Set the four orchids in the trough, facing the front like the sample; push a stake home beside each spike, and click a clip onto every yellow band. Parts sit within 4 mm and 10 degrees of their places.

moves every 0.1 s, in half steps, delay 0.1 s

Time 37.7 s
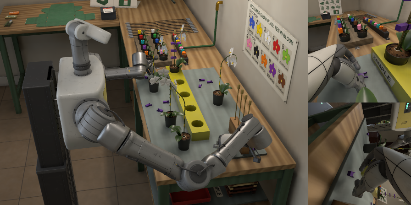C533 R571778596503571570400500505015t516529622i518572623m507547581r489543572e526741512 L495780763547588508516500401007t517466621i518432622m507453580r489456571e389753716

L455480534500508492500t498511501i498489501e448474495
L433472541501512484500t498512500i498489500e422468484
L425468532502514479500t498511503i499489503
L426468494503510472500t497511506i499489506
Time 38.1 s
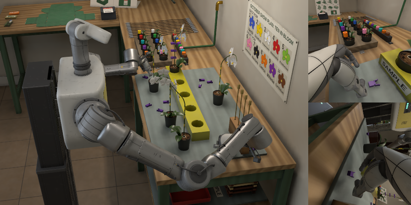C533 R571778596503571570400500505015t516529622i518572623m507547581r489543572e526741512 L486775770554584504509499400025t515478622i517420623m507453580r489457571e379749715

L435472452503504466500t497511509i500491509
L448474411504502459500t497510509i500493508
L461478384503508455500t498510506i500490506e434562360
L477482377502518459500t498508502i500488503e441538372
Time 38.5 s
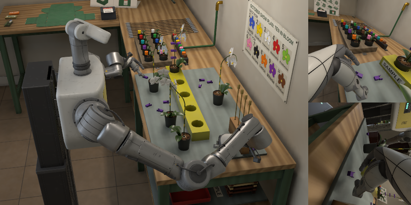C533 R571778596503571570400499505015t516529622i518572623m507547581r489543572e526741512 L474769758573568503505500400046t512492633i516408634m507453580r489457571e362753697

L492488384499526465500t498509500i500489501e450514401
L506494412497526472500t499507500e469502440
L514500441497520480500
L513500470497512489500
